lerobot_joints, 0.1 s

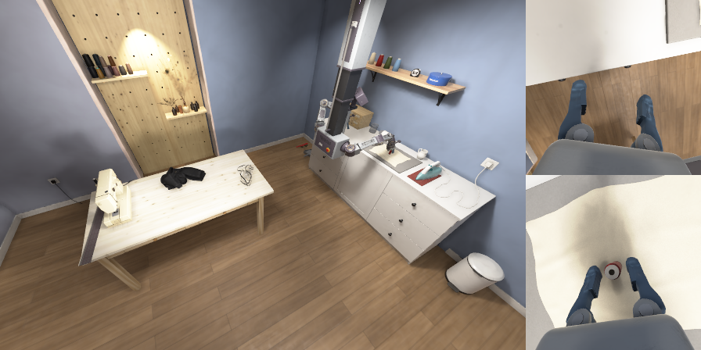R joints 115 18 32 53 34 -27 -37, 619 -276 58, 50 0 -87, 0 -100 0, 36. L joints 160 32 46 114 53 -37 -35, 382 169 187, 29 -13 -95, -43 -90 0, 72. Torso joints 399. Base. Camera -1383 -1218 1303, 34 66 -68, 89 -45 0
{"right_j1.pos": 115.2, "right_j2.pos": 17.5, "right_j3.pos": 31.8, "right_j4.pos": 53.2, "right_j5.pos": 34.4, "right_j6.pos": -27.0, "right_j7.pos": -37.4, "right_grip.pos": 50, "left_j1.pos": 159.9, "left_j2.pos": 31.9, "left_j3.pos": 45.7, "left_j4.pos": 114.5, "left_j5.pos": 52.6, "left_j6.pos": -36.5, "left_j7.pos": -35.1, "left_grip.pos": 100, "t1.pos": 399.4, "forward.pos": 0.0, "left.pos": 0.0, "turn_left.pos": 0.0}

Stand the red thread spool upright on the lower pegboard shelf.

{"right_j1.pos": 114.2, "right_j2.pos": 17.3, "right_j3.pos": 31.7, "right_j4.pos": 52.2, "right_j5.pos": 33.8, "right_j6.pos": -26.9, "right_j7.pos": -37.3, "right_grip.pos": 50, "left_j1.pos": 159.9, "left_j2.pos": 32.0, "left_j3.pos": 45.7, "left_j4.pos": 114.5, "left_j5.pos": 52.6, "left_j6.pos": -36.5, "left_j7.pos": -35.1, "left_grip.pos": 100, "t1.pos": 399.5, "forward.pos": 0.0, "left.pos": 0.0, "turn_left.pos": 0.0}
